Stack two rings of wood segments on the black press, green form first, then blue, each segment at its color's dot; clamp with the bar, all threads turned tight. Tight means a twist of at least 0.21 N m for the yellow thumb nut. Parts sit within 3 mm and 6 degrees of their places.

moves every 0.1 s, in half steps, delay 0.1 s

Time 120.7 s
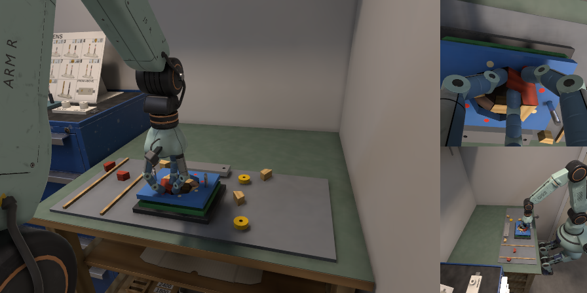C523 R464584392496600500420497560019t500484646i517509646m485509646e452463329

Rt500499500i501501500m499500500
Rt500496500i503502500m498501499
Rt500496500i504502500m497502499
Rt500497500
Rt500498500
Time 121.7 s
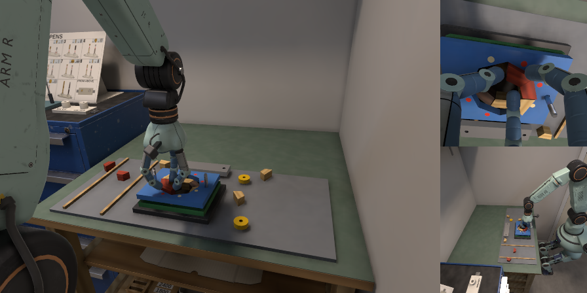C523 R464580392496600500420497560029t500479645i521512646m481511646e451462328

R477458588501488497500m499501501
R470478609501488497500t500499501i499500500
R467496616502488499500
R467512613502490499500
R469524612503490498500
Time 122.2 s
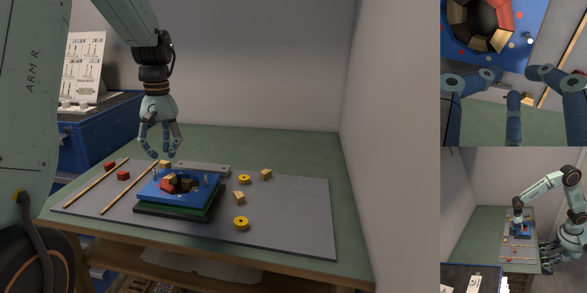C523 R457572418498600500414499551030t500477647i520512647m480511647e451468339

R470540609503492498500
R473552600503494498500
R480556571502494499500
R489552541
R495534518
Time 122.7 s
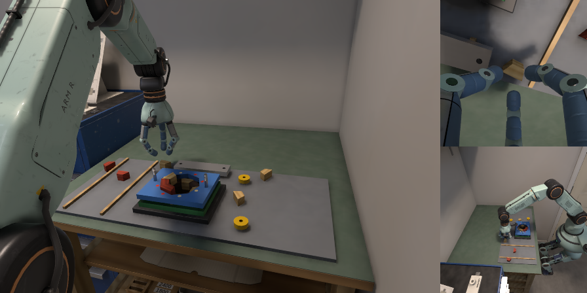C523 R450584443500600500411500546030t500477647i520512647m480511647e448485362

hold
hold
hold
R502516499503500501500
R503528501503498501500
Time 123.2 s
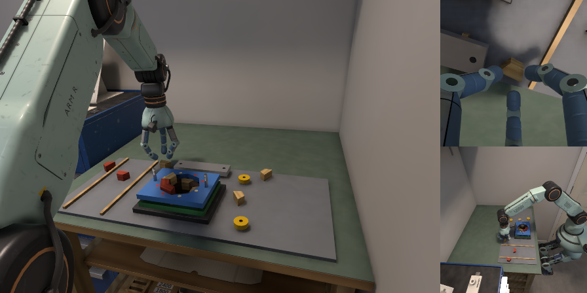C523 R450587444500600501411500546030t500477647i520512647m480511647e448488364

R503530501
R503524501t500505500i495497500m505497500
R500514500
R500506500t500505500i495497500m505497500
Rt500501500i497499499m502499499
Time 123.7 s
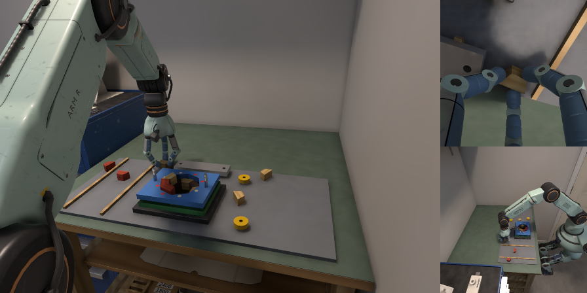C523 R450593444500600502411499545023t500481647i517510647m483510647e448490366

R500502500t500504498i494497497m506497497
hold
hold
R502468499
R504434492500496500500
R520420465500484500500t500501499m506498497
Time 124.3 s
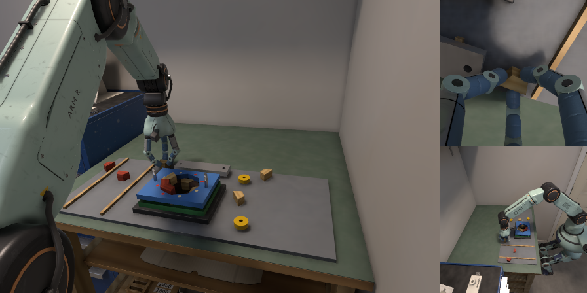C523 R450591444500600502411499545019t500483646i516508647m484509647e448489365

R536424435500472500500i494499497
R549438414498462501500i494500498
R555456403497458499500
R556474397497456499500t500501500
R554492401497458499500
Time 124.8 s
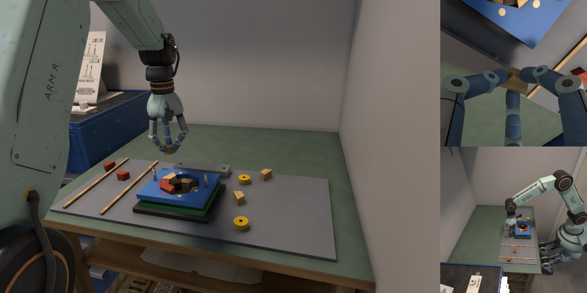C523 R461573426500600502402499519019t500483645i516508646m484508646e452473347

R543516423497468499500m506499498
R529534449497480499500
R513526477
R504510495500498500500
hold
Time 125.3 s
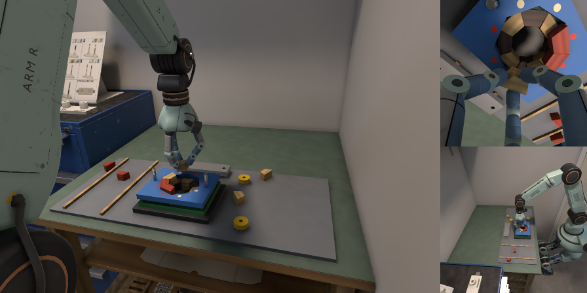C523 R470577408499600501400499494019t500484645i516508646m484509646e454467337

hold
R502504499498502501500m507499498
R503510498498504504500i494500498
R498516497498502504500
R492518496
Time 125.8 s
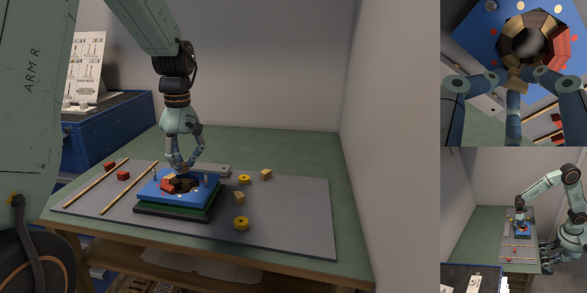C523 R471578408498600500400498495019t500484645i516508646m484509646e454467338

R493514497
R497510499i493500497
R498508504t500499500
R497508507i494500498m507499497
R498514504t500502499i495497498m506497497
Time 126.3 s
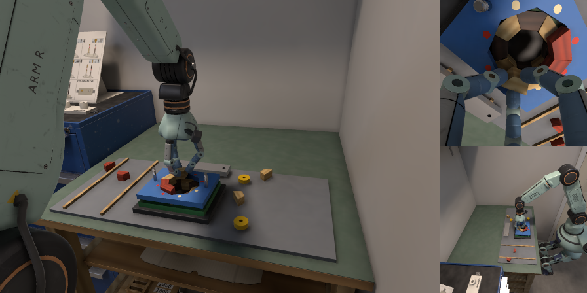C523 R469581408497600500400497495019t500483645i515509646m484509647e454468339

R500516500
R500512500
Ri494499498
Rm505499499
hold
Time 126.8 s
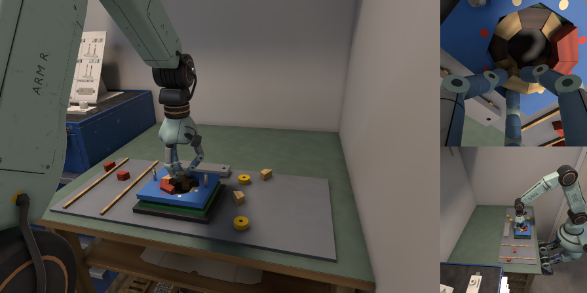C523 R469584408497600500400497495019t500483645i516508646m484508646e455469341

Rt500501500i495499498m503499499
Ri498500500m501500500
Rt500499500i501500500m499500500
Rt500497500i503502500m497502500
hold
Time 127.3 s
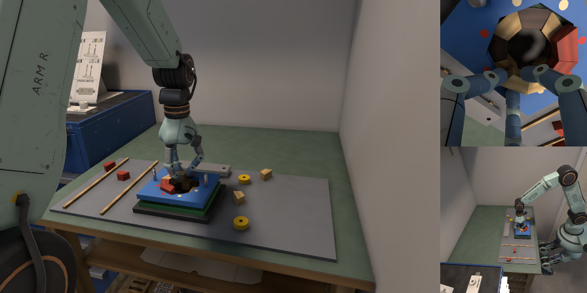C523 R469584408497600500400497495020t500483646i517508647m484508646e455469341

Rt500498500
R498496501
R486470507500502500500m497502501
R467444515500506500500t500499500
R429446531499514498500t500498501i500501500m499501501
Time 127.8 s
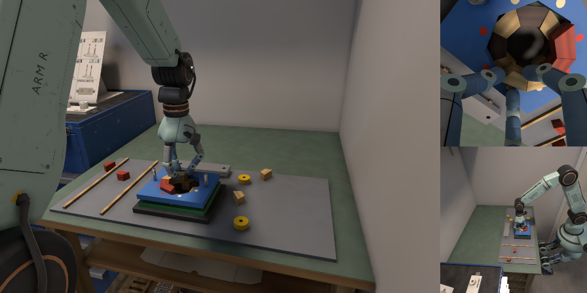C523 R468582409497600500400497496026t500480646i520509646m482510646e454469340

R396466546499522498500t500498501
R380492554501526497500t500498501i500502500
R378510555501526497500m500501500
R381528553500526500500
R391544549501526502500
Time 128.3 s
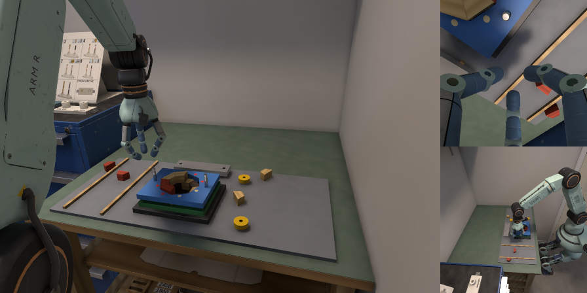C523 R441575421500600500401500515029t500478647i519511646m480511646e445471345

R418558536503520501500
R451560521502512499500
R479536509
R495512503
hold
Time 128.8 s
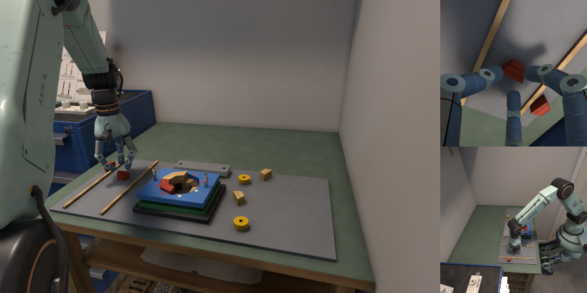C523 R422587429501600500405501530029t500478647i519512647m480511646e437480356

R502500499501500502500
hold
R500502500
R501514502498502501500
R499526503498506501500
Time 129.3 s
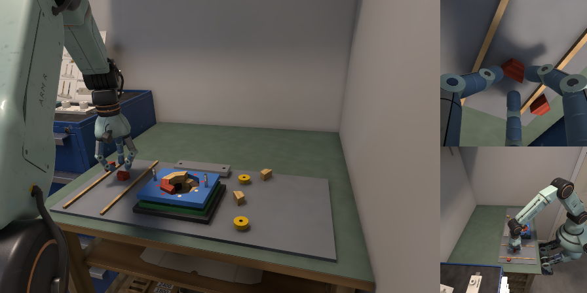C523 R422587429500600501405500530029t500478647i519512647m480511646e438480356

R499528503
R500524500t500505500i496497500m504498500
R500516500
Rt500505500i496497500m504498500
R500502500i498499500m500499500
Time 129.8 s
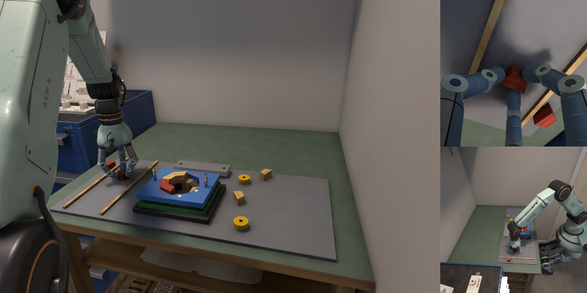C523 R422594430500600500406499533023t500481647i517510647m483510647e437482359

Rt500503498i495498498m504497498
Rt500504498i494497497m506497497
Rt500505498i493497497m508497497
R500494500t500504499
R502464499t500503499
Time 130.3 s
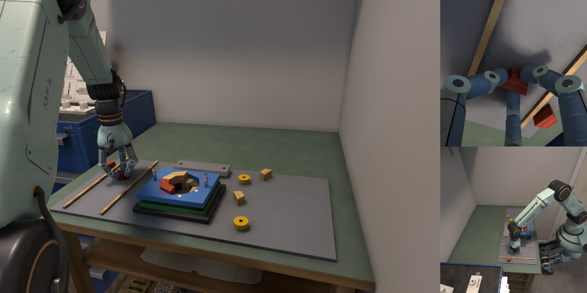C523 R422594430500600500406499533019t500484646i516508646m483509646e437482359

R511434495500502500500m506497498
R542420479500508500500
R576424463500514500500m507497497
R601438454498518501500
R613454449497520499500
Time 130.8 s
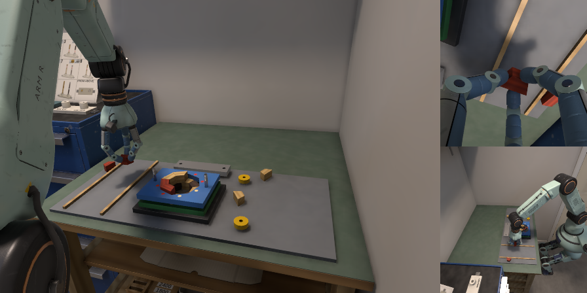C523 R431578425499600501408499538019t500484646i516508646m483509647e442474349

R617468445497524499500
R618480443497526499500i493499497
R618496443499526498500
R614512448498526497500
R587530461496520498500
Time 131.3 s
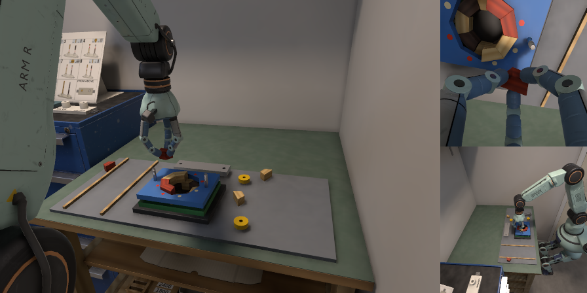C523 R463570410499600501418499558019t500484646i515509646m484509646e451466335

R555542475499514498500
R525532488
R508512494
hold
hold
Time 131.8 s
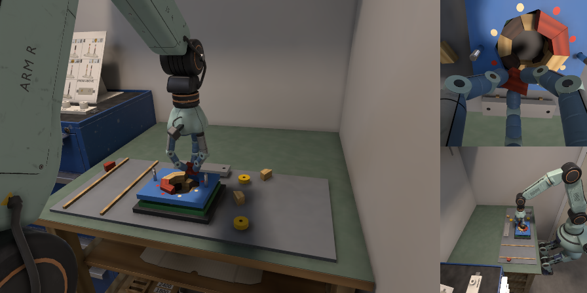C523 R476577404499600500425500567019t500484646i515509646m484509646e455466335

R500504500499504498500
R500510500499506498500
R497516502
R492516503
R492514503
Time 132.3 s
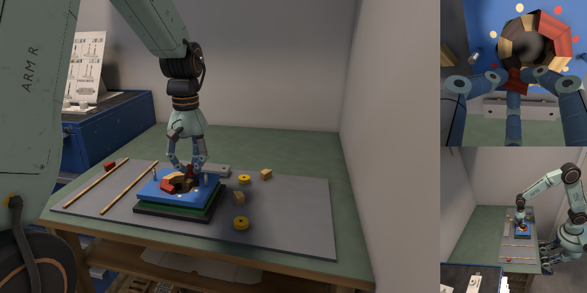C523 R476579404500600499427501568019t500484646i515509646m484509646e455467336

R497510502
R502508503t500501500i493500498m508498497
R503508505
R501514504
R499518503t500502499i493499498
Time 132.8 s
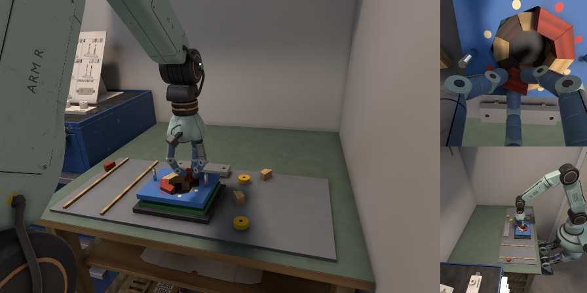C523 R476582405500600499427501568019t500484646i516509646m484509646e456468338

R500512500
Rt500501499i495499498m505499498
hold
Ri493499497m506498498
Ri495499498m505498499
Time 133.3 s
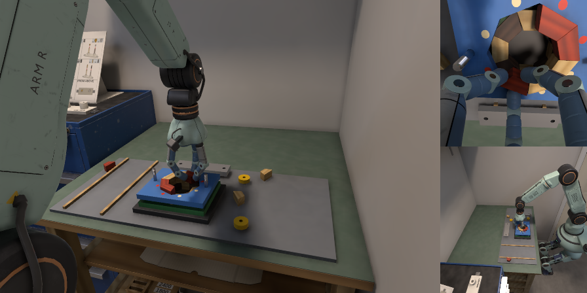C523 R476584405500600500427501568019t500484646i516509647m484510646e456469339

Rt500501500i498500500m502500500
Rt500499500i501501500m499501500
Rt500497500i503502500m497502500
Rt500496500i503502500m496502500
R500502500
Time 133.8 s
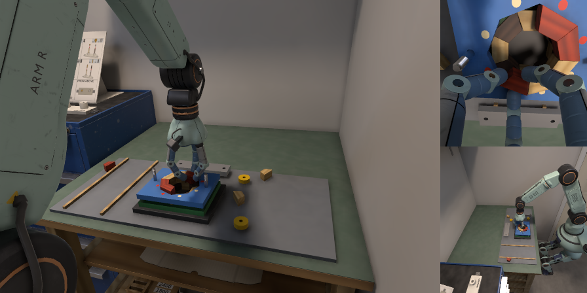C523 R476584405500600500427501568022t500483646i518509647m484510645e456469339

Rt500498500m496502501
Rt500498500
R502496499m496503502
R509468499500504500500m496503502
R523440494500512500500t500498501m499501501
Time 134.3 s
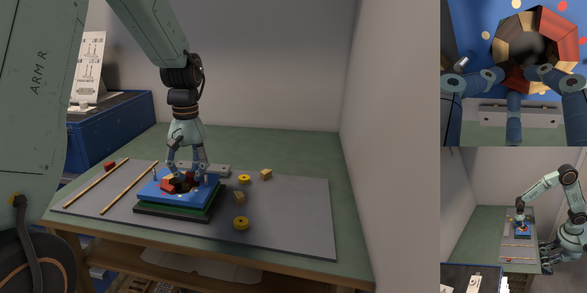C523 R476583405500600499427501569029t500479646i520511647m480512646e456468339

R559450480500532500500m501499500
R591478468500550500500
R606518465500556500500i500501500
R600546467500552500500
R574560474499540498500
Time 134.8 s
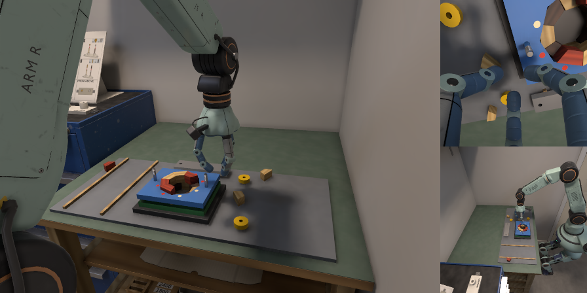C523 R496578398499600500458500591030t500478647i520511647m480512646e460467335

R547558483501524497500
R522536493501510497500
hold
hold
R497500499500500500500
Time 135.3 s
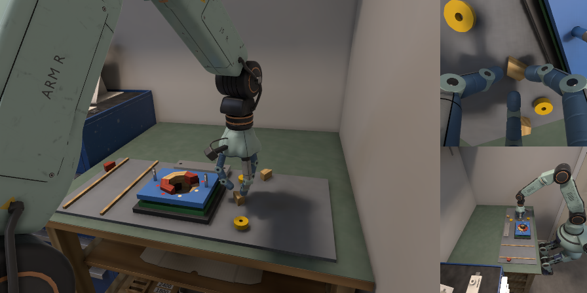C523 R505587395500600500473500596030t500478647i520512647m480512646e467471339

R500500500
R500502500
R498512501
R498522504500502500500
R498526504
R498522501t500506500i495497500m504498501
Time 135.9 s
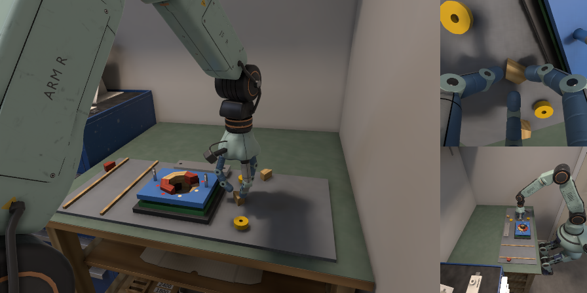C523 R505590396500600500474500597030t500478647i520512647m480512646e467472340

R500514500
R500506500t500506500i495497500m504497500
R500502500t500501499i498499499m502499499
Rt500504498i494497497m506497497
Ri493496497
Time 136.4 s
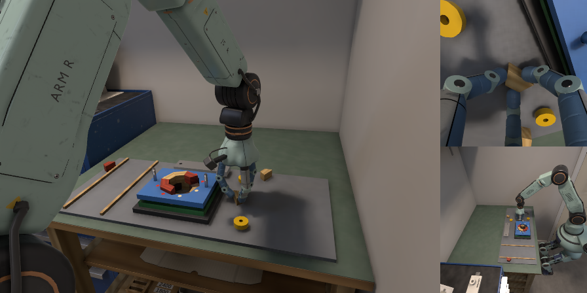C523 R505593396500600500474500597021t500483647i516509648m483510647e468473342

hold
R500494500i494497497
R500466500m506498498
R497432499500496500500
R481410496500476500500
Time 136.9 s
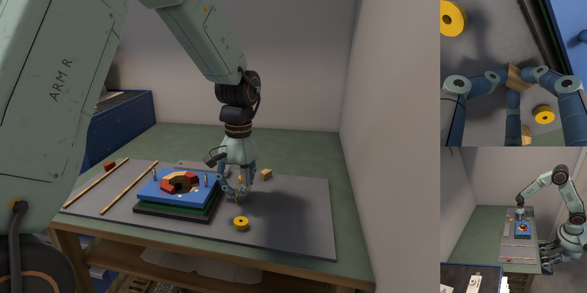C523 R505590396500600500474500597019t500484646i516509647m483509647e467472341

R462408494500450500500
R444430492498428501500
R432458492498412501500
R428480490499406503500
R427494488499404503500
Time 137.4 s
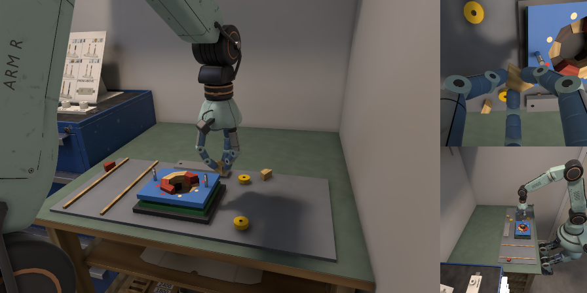C523 R493570394501600500429500571019t500484646i516509647m484509647e457463328

R428508490499404503500
R431520491499408503500
R447532492499428503500
R465536495500450500500
R483524497500474500500
